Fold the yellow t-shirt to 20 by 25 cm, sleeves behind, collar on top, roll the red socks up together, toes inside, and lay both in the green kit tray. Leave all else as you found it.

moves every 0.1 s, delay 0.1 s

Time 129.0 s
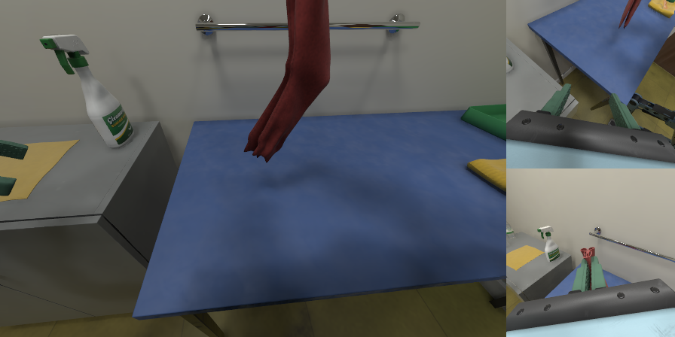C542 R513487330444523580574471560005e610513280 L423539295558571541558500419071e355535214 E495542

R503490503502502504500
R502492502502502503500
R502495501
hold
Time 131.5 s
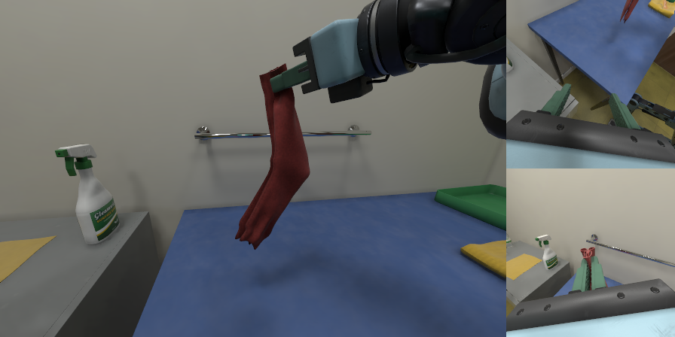C518 R508492329441517579574472561005e607521284 L420548288555571544562500422071e356544203 E492518

L516496507
L520495509501501500500
L524494511501502499500
L526494512501502499500
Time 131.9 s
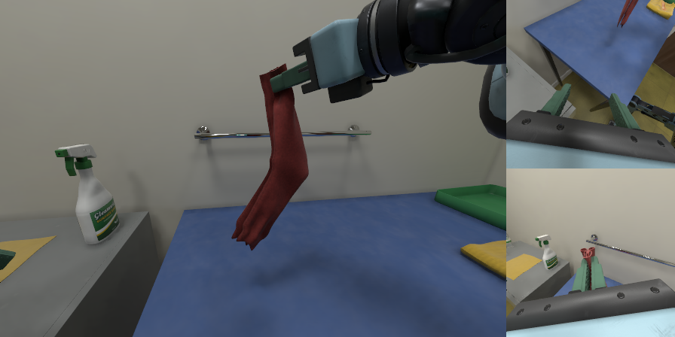C518 R508492329441517579574472561005e607521284 L426547291556570544561501421071e357542209 E492518

L529494513501502499500
L531494514501503499500e508481523
L533494515501503499500e511470520
L534493515501503499500e513466518
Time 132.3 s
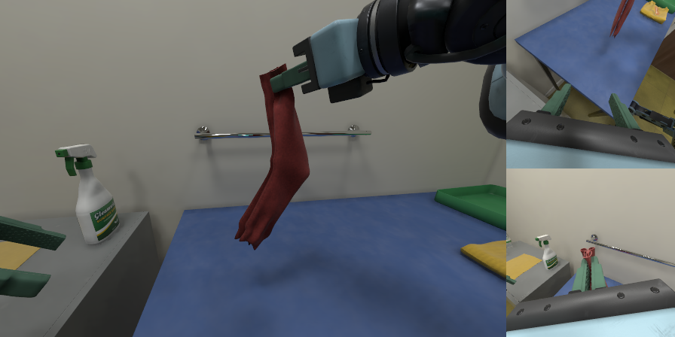C518 R508492329441518579574472561005e607521284 L438544297559569542558500419071e360537220 E492518

L535495515501503499500e515468519
L535496516502503499500e517471520
L535496516502503499500e518476522
L534497516501503499500e519480524
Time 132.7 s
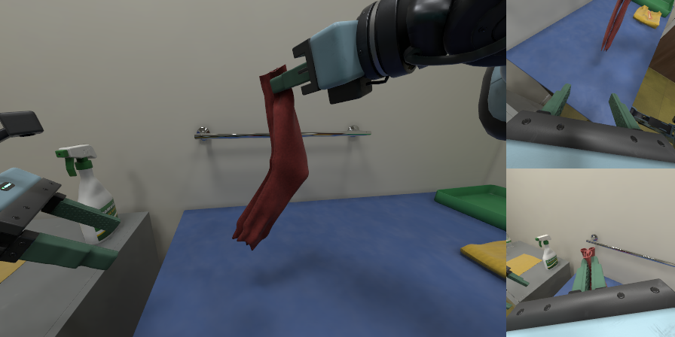C518 R508492329441518579574472561005e607521284 L453542304561568541554501416071e366523229 E492518

L534498515501503499500e520484525
L533498515502503499500e520487524
L532499515502504498500e520491524
L530499514502504498500
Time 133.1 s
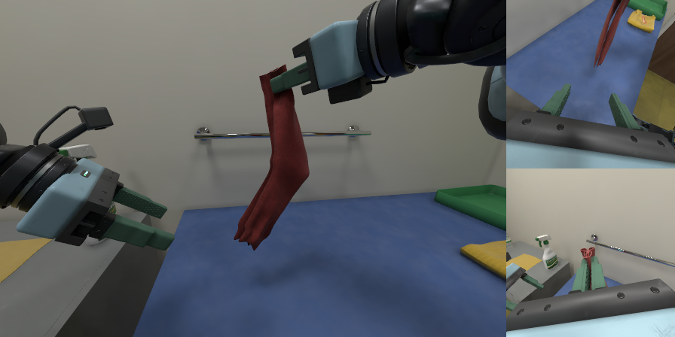C518 R508492329441518579574472561005e607521284 L468541310564566539550502414071e375515239 E492518

L528500513501503499500
L526501512501503499500
L524505511502503498500
L521510510502503498500
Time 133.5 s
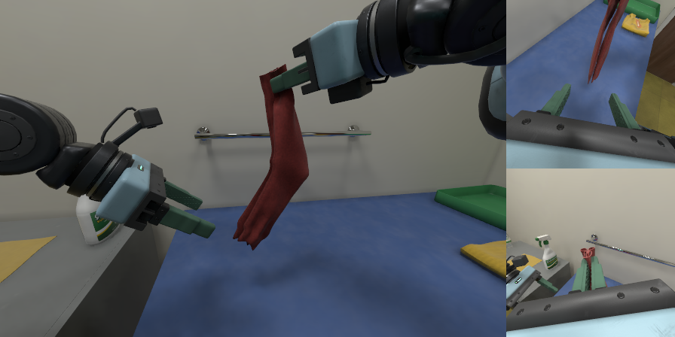C518 R508492329441517579574472561005e607521284 L480541316567565536546503411071e383513249 E492518

L519514509502503499500
L518515509501503499500
L518515509501503499500
L517514508
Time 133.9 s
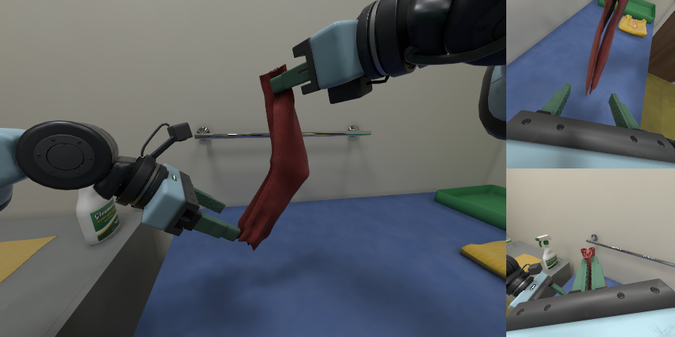C518 R508492329441517579574472561005e607521284 L489546320570562535542504409071e388516256 E492518

L516513507e513499510
L515513507e513498509
L514512507
L513512507
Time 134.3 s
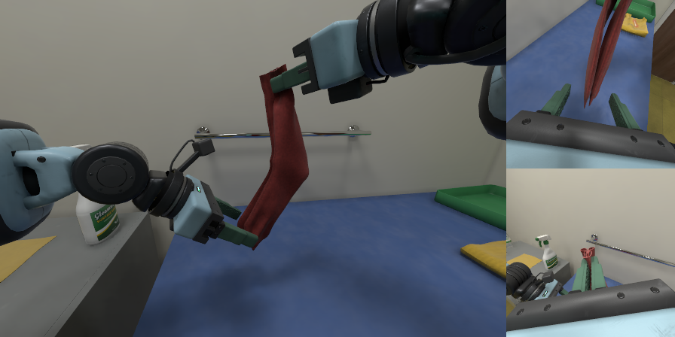C518 R508492329441517579574472561005e607521284 L496552324571562534540504409071e394516261 E492518

L512511506
L511510505
L509508504
L508507503
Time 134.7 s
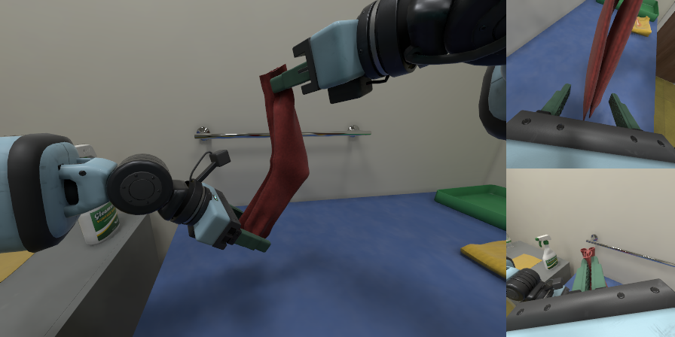C518 R508492329441517579574472561005e607521284 L502557326571562534540504409071e399517265 E492518

L506505503
L504504502
L502503501
hold
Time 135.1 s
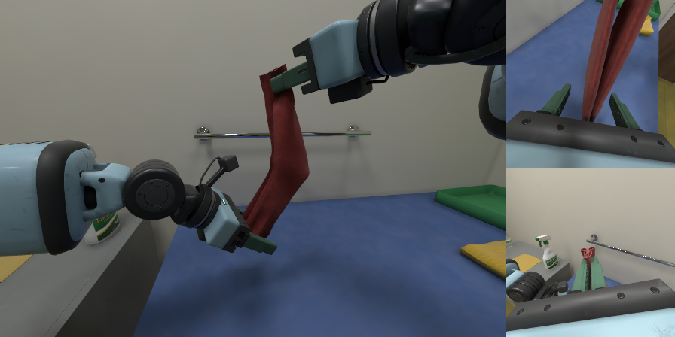C518 R508492329441517579574472561005e607521284 L504559328571562534540504409071e401518267 E492518

hold
hold
L500500500500500500484
L499501500500500500469
L499502499
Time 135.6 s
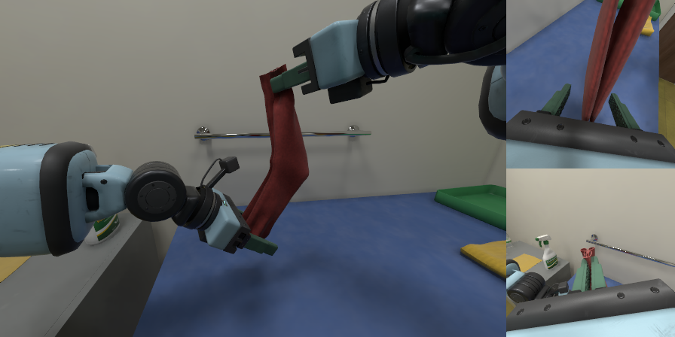C518 R508492329441517579574472561005e607521284 L505560328571562534540504409064e401518267 E492518

L498502499500500500476
hold
L499501500
L500501500500500500488
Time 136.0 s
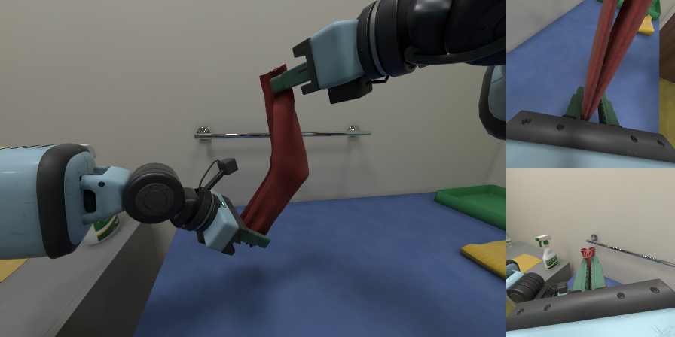C518 R508492329441517579574472561005e607521284 L504560328571562534540504409026e401518267 E492518

L500501500
L500501499
L500501499500500500486
L499500500
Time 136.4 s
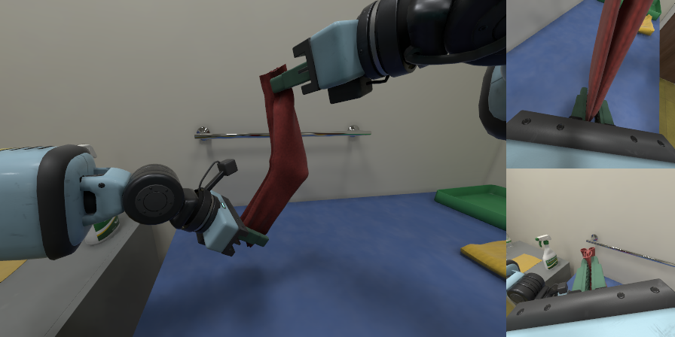C518 R508492329441517579574472561005e607521284 L504561327571562534540504409014e401519267 E492518

hold
L500500500
hold
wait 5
R499500500499500501500 L500500500504503500500
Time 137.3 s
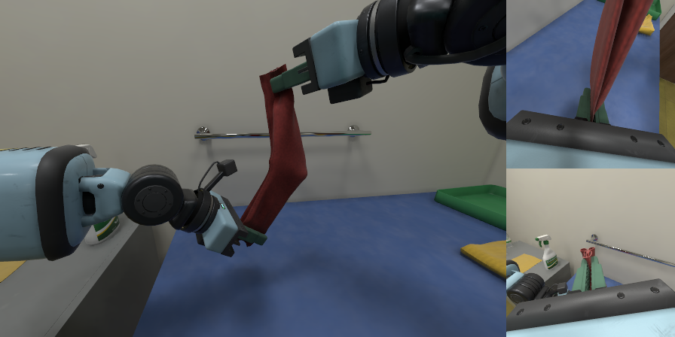C518 R508492329441517579574472561005e607521284 L504561327571562534540504409004e400519267 E492518

R497499499498500502500 L501500500508506501500
R496499498498500502500 L501499501511508502500
R496499498498500502500 L501498501514509503500
R497500498498500502500 L501499501515509503500
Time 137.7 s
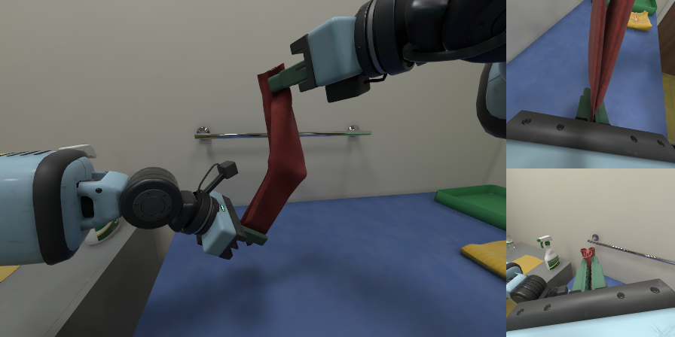C518 R507492329441518579575475562005e606521284 L504561327572559535534514407004e399520267 E492518

R498500499497500502500 L501499501515509504500e497502499
R499501500497500502500 L501498501516509504500
R500501500497500502500 L501498501516509504500
R501501500498500502500 L501499501515509504500
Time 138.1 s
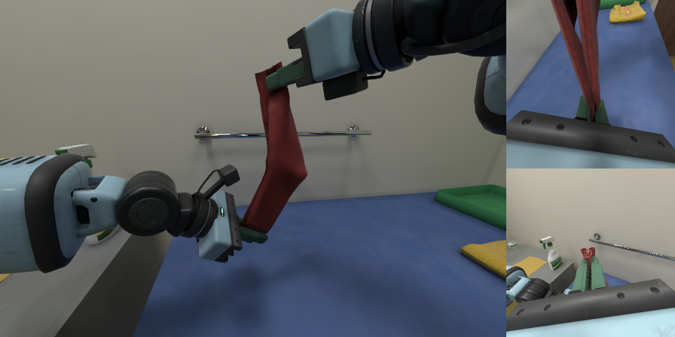C518 R506491329440519578575479563005e605521285 L504560328574555538520537409004e398521267 E492518

R503501501498500502500 L501499501515509504500
R504501502498500502500 L501499501516508505500e499499499
R504501502497500502500 L501499501516508505500
R504502501497500502500 L502498501515508505500
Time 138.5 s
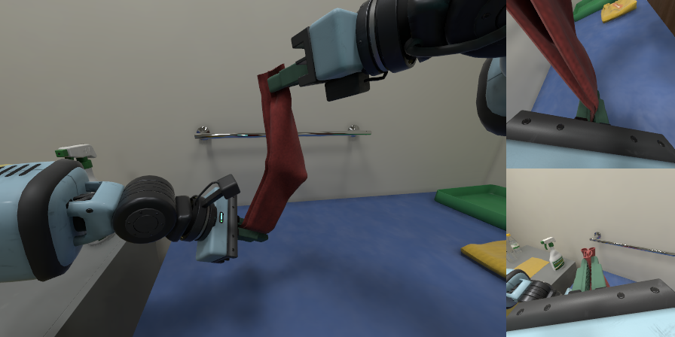C518 R507492329439520577575483564005e606521285 L505559328576551541505558418004e397523267 E492518

R504502502497501502500 L501499501515507505500e500497499
R505502503498501502500 L501499501516507505500
R505503502498500502500 L501498501516507505500e498503500
R505504502497500502500 L501500501516506505500e497510502
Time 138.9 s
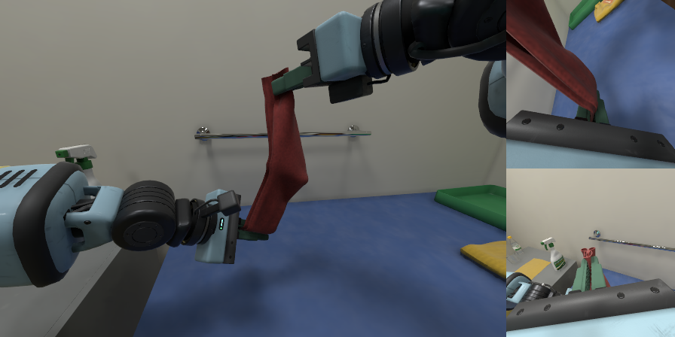C518 R509493330439521577576488564005e607523285 L505559329577547544492575434004e397523267 E492518

R505505503497500502500 L501499501516506506500
R505505503498500502500 L501498501516506506500
R505505503498500502500 L501498501516506506500
R504505503497500502500 L501499501516505506500
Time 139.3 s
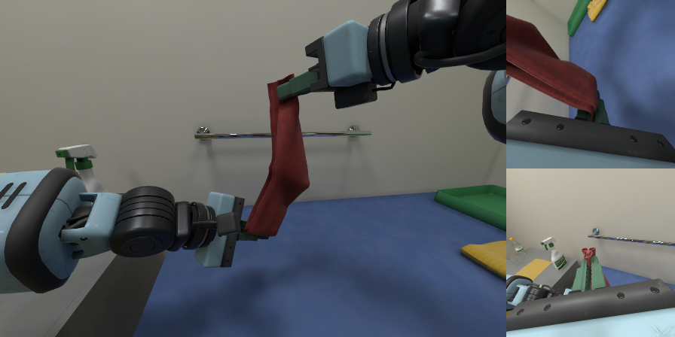C518 R511495331439522576576492564005e609525284 L506558329577543548480587455004e396525267 E492518

R503505503497500502500 L501499501516505507500
R504505503498500502500 L501499502515505507500
R504505502498500502500 L501498502515505507500
R503505502497500502500 L502499501516504507500e499504501
